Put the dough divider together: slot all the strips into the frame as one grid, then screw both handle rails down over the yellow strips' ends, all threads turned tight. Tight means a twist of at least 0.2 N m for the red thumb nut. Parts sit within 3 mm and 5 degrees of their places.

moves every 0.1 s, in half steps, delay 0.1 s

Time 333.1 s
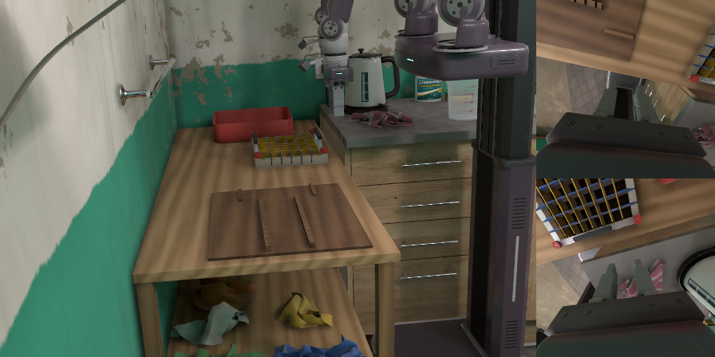C517 R549590788501600500502500600032e571470769 L541591669500600500490500599032e568470659

hold
hold
hold
hold
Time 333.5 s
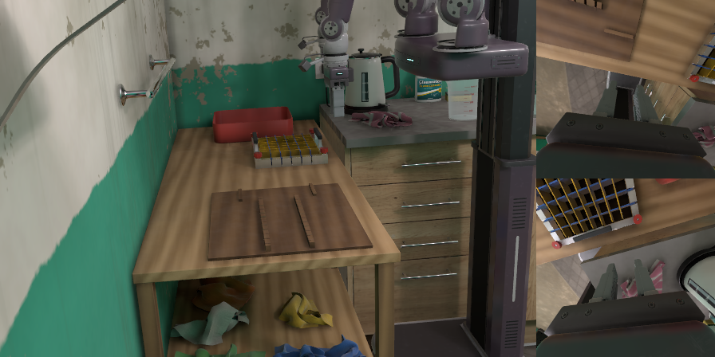C517 R549590788501600500502500600032e571470769 L541591669500600500490500599032e568470660

done
